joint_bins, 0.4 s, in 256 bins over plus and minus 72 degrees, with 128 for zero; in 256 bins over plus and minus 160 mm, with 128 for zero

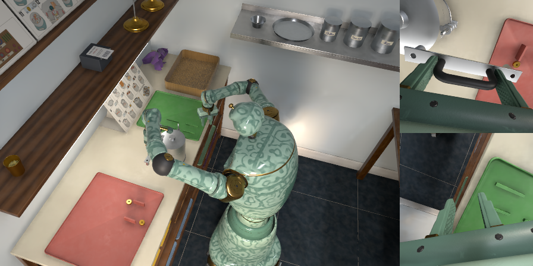R joints 85 56 -72 120 124 -120 -34, 446 -242 93, 0 1 -100, 68 74 0, 38. L joints 135 26 -116 86 150 -101 91, 547 152 235, 0 2 -100, -15 99 2, 91. Torso joints 241. Base. Camera -116 998 1556, 29 -59 -75, -88 -47 4

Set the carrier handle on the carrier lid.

128 128 128 128 128 128 128 89 125 101 136 103 139 118 137 188 128 128 128 128
